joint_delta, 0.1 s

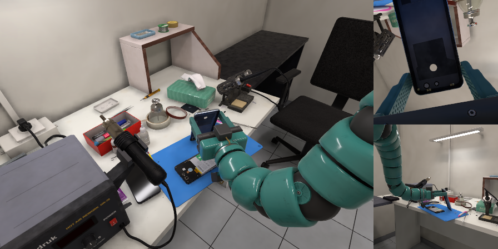R joints -36 28 -29 -14 -100 -30 -31, 512 365 124, 98 19 1, -19 98 0, 75. Torso joints 708. Camera 75 454 472, 77 -6 -64, -9 -100 -2

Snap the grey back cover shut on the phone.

R513514474502607518469498
